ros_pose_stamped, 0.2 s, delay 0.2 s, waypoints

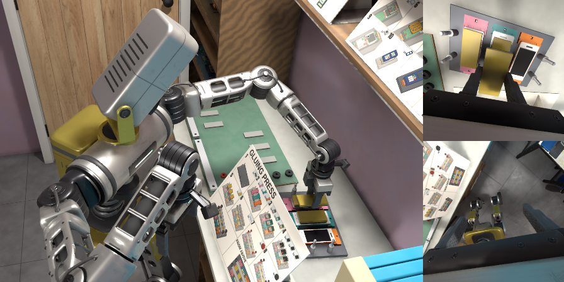R 307 -150 419, 0 0 -100, 0 -100 0, 110. L 496 374 121, 0 0 -100, 59 -81 0, 43. Base. Camera 622 -668 1211, -33 68 -66, 88 48 5
right_pose: {position: {x: 0.3073, y: -0.1499, z: 0.4189}, orientation: {x: 1.000, y: 0.000, z: 0.000, w: 0.000}}
right_gripper: {position: 0.1100}
left_pose: {position: {x: 0.4958, y: 0.3741, z: 0.1205}, orientation: {x: -0.951, y: -0.309, z: 0.002, w: 0.000}}
left_gripper: {position: 0.0429}
base: {forward: 0.0000, left: 0.0000, turn_left: 0.000}

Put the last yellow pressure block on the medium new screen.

right_pose: {position: {x: 0.3080, y: -0.1493, z: 0.4190}, orientation: {x: 1.000, y: 0.000, z: 0.000, w: 0.000}}
left_pose: {position: {x: 0.5496, y: 0.3163, z: 0.0872}, orientation: {x: -0.947, y: -0.321, z: -0.001, w: -0.001}}
left_gripper: {position: 0.0330}
